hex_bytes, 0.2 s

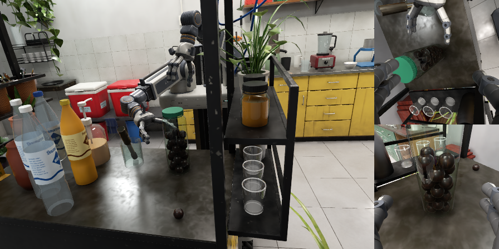R -143 383 897, 65 34 -68, -72 -1 -69, 120, tips 0 -69 145, 12 68 147, -12 68 147. L -43 193 968, -25 92 -31, 54 40 74, 100, tips 0 59 145, 12 -58 146, -12 -58 146. Camera 1404, -3 37 93, 100 9 0

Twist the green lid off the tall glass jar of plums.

8008008008008008000C180080080080080080080080080080080080080080080036C800800800800800800800800800
